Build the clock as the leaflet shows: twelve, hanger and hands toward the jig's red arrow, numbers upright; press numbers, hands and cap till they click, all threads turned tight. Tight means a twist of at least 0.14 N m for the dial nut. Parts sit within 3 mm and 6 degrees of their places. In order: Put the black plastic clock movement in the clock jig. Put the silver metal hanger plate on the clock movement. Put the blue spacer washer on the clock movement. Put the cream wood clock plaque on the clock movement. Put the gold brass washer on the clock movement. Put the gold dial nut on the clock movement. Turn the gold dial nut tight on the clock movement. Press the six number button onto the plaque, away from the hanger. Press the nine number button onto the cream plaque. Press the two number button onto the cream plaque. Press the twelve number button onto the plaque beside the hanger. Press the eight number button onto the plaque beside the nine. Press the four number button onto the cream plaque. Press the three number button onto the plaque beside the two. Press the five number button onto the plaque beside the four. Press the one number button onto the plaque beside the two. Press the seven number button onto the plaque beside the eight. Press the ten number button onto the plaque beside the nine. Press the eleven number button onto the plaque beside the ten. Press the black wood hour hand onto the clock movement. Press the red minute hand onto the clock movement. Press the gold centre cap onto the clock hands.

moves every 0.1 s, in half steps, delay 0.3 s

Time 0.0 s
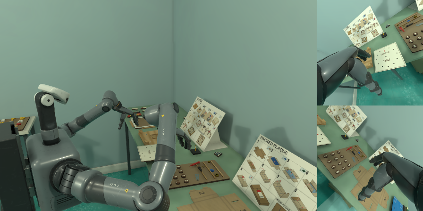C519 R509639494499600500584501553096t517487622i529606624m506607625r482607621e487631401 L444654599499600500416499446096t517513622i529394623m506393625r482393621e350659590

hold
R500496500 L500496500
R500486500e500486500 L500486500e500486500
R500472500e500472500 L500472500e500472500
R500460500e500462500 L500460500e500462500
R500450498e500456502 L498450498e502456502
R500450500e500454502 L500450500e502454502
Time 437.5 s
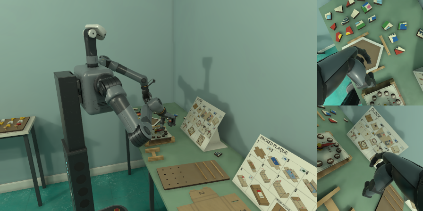C519 R506669617500600500583500556030t518514609i527579610m506544575r487540567e469632514 L475666740541571443528430434015t517475607i526432609m506456574r487460567e387572719

done
